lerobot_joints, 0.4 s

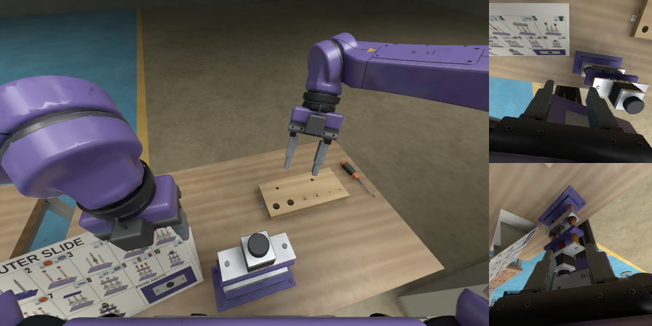R joints 143 32 47 98 121 115 24, 392 -128 376, -48 16 -86, -32 -95 0, 50. L joints 133 54 97 139 98 118 62, 235 132 392, 0 -1 -100, 23 -97 1, 53. Torso joints 749. Base. Head 0 50. Camera 127 0 701, 64 0 -77, 0 -100 0
{"right_j1.pos": 143.3, "right_j2.pos": 31.7, "right_j3.pos": 47.4, "right_j4.pos": 97.9, "right_j5.pos": 121.3, "right_j6.pos": 114.6, "right_j7.pos": 23.7, "right_grip.pos": 54, "left_j1.pos": 132.8, "left_j2.pos": 53.9, "left_j3.pos": 96.5, "left_j4.pos": 138.5, "left_j5.pos": 98.1, "left_j6.pos": 118.4, "left_j7.pos": 62.3, "left_grip.pos": 57, "t1.pos": 749.1, "forward.pos": 0.0, "left.pos": 0.0, "turn_left.pos": 0.0, "pan.pos": -0.1, "tilt.pos": 50.0}

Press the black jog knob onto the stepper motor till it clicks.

{"right_j1.pos": 143.3, "right_j2.pos": 31.7, "right_j3.pos": 47.4, "right_j4.pos": 97.9, "right_j5.pos": 121.2, "right_j6.pos": 114.6, "right_j7.pos": 23.6, "right_grip.pos": 54, "left_j1.pos": 134.6, "left_j2.pos": 61.4, "left_j3.pos": 94.7, "left_j4.pos": 141.0, "left_j5.pos": 95.4, "left_j6.pos": 123.6, "left_j7.pos": 54.9, "left_grip.pos": 57, "t1.pos": 749.1, "forward.pos": 0.1, "left.pos": 0.0, "turn_left.pos": 0.0, "pan.pos": -0.1, "tilt.pos": 50.0}
